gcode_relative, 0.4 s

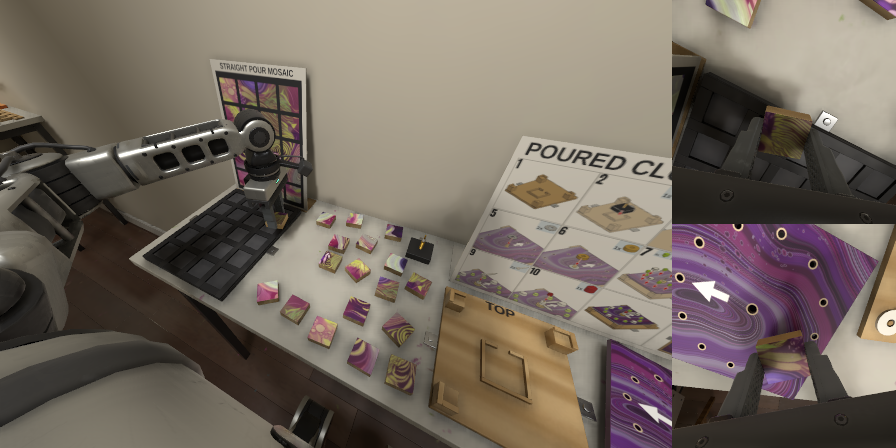R 291 -427 66, 0 -1 -100, 36 -93 1, 41. L 421 339 65, 0 0 -100, -97 -25 0, 41. Base. Head 25 44. Camera 114 35 433, 65 30 -69, 42 -91 0

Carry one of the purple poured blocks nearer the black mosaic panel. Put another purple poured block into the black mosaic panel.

T1 G91 G1 X22.0 Y113.5 Z-0.6 A0.4 B0.2 C23.6 S30.9
T2 G91 G1 X1.8 Y55.6 Z0.1 A-0.1 B0.0 C30.5 S30.9
